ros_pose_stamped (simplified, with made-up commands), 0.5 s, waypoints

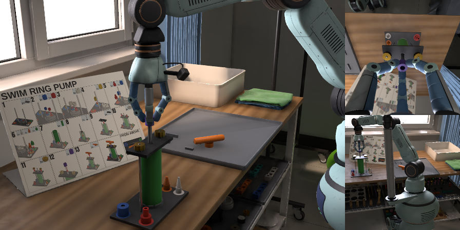R 460 299 246, -1 0 -100, 63 78 -1, 16, tips 0 -16 146, 14 8 146, -14 8 147. Base. Camera 119 1156 565, 30 -90 -32, -95 -31 0
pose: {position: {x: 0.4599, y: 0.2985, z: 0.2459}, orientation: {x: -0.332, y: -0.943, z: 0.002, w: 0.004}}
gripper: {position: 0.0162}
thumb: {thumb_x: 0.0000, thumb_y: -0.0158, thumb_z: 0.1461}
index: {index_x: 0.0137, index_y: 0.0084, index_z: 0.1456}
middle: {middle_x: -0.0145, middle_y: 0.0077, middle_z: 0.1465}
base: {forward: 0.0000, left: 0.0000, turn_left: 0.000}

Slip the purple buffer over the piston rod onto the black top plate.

pose: {position: {x: 0.4598, y: 0.2984, z: 0.2074}, orientation: {x: -0.332, y: -0.943, z: 0.003, w: 0.004}}
gripper: {position: 0.0010}
thumb: {thumb_x: -0.0010, thumb_y: -0.0088, thumb_z: 0.1431}
index: {index_x: 0.0067, index_y: 0.0044, index_z: 0.1426}
middle: {middle_x: -0.0025, middle_y: 0.0007, middle_z: 0.1405}
base: {forward: 0.0000, left: -0.0001, turn_left: 0.000}
